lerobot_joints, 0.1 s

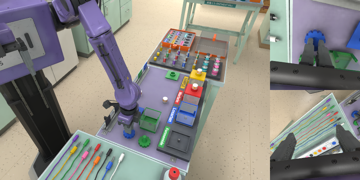R joints 143 29 72 112 104 103 -139, 356 -47 409, 0 0 -100, 0 100 0, 94. L joints 124 -12 -7 106 41 -25 5, 461 244 43, 0 0 -100, -44 90 0, 12. Torso joints 822. Base. Camera 840 -46 704, -56 48 -68, 65 76 0
{"right_j1.pos": 142.9, "right_j2.pos": 29.1, "right_j3.pos": 72.4, "right_j4.pos": 111.7, "right_j5.pos": 103.9, "right_j6.pos": 102.8, "right_j7.pos": -138.8, "right_grip.pos": 100, "left_j1.pos": 124.2, "left_j2.pos": -11.6, "left_j3.pos": -7.1, "left_j4.pos": 106.0, "left_j5.pos": 41.4, "left_j6.pos": -25.5, "left_j7.pos": 5.2, "left_grip.pos": 13, "t1.pos": 822.3, "forward.pos": 0.0, "left.pos": 0.0, "turn_left.pos": 0.0}

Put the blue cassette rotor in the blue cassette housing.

{"right_j1.pos": 142.9, "right_j2.pos": 29.1, "right_j3.pos": 72.4, "right_j4.pos": 111.8, "right_j5.pos": 103.9, "right_j6.pos": 102.7, "right_j7.pos": -138.8, "right_grip.pos": 100, "left_j1.pos": 132.4, "left_j2.pos": -12.5, "left_j3.pos": -8.1, "left_j4.pos": 109.5, "left_j5.pos": 41.0, "left_j6.pos": -31.6, "left_j7.pos": 7.8, "left_grip.pos": 0, "t1.pos": 822.4, "forward.pos": 0.0, "left.pos": 0.0, "turn_left.pos": 0.0}
